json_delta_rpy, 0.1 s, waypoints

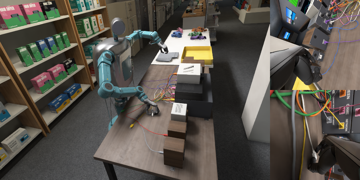R 467 -379 1, 15 -61 -78, 97 24 0, 10, tips 18 30 106, 18 64 108, 6 44 74. L 429 376 228, 13 24 -96, -89 46 0, 9, tips 18 -30 106, 18 -64 108, 6 -43 74. Base. Camera 742 -1279 830, -34 78 -52, 94 33 -12

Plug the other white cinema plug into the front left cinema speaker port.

{"right": {"position": {"x": -0.3, "y": 0.2, "z": -0.3}, "rotation": {"roll": 0.0, "pitch": 0.1, "yaw": -0.2}, "grip": 0.05, "thumb": {"thumb_x": 0.3, "thumb_y": 1.8, "thumb_z": -0.1}, "index": {"index_x": 0.2, "index_y": -6.2, "index_z": -0.1}, "middle": {"middle_x": 0.2, "middle_y": 0.2, "middle_z": -1.2}}, "left": {"position": {"x": 0.4, "y": -0.3, "z": -0.2}, "rotation": {"roll": 0.5, "pitch": 0.2, "yaw": -0.4}, "thumb": {"thumb_x": 0.0, "thumb_y": -0.2, "thumb_z": -0.1}, "index": {"index_x": -0.5, "index_y": 0.0, "index_z": -0.2}, "middle": {"middle_x": -0.3, "middle_y": -0.4, "middle_z": -0.2}}, "base": {"forward": 0.0, "left": 0.4, "turn_left": 0.0}}
